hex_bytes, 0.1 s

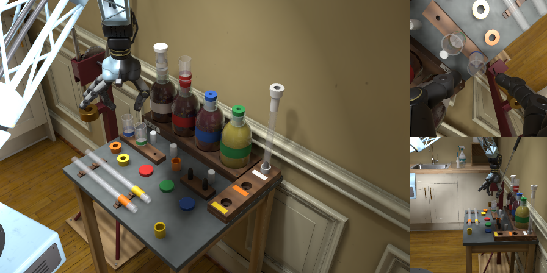R -243 785 1115, -4 100 0, -100 -4 -2, 54, tips 0 -40 176, 30 124 157, 0 38 178, -30 125 157. Camera 935, 1 63 77, 100 -1 0

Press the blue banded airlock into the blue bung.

7FB7F88B0800800800A4A800800800800800800800800800800800800
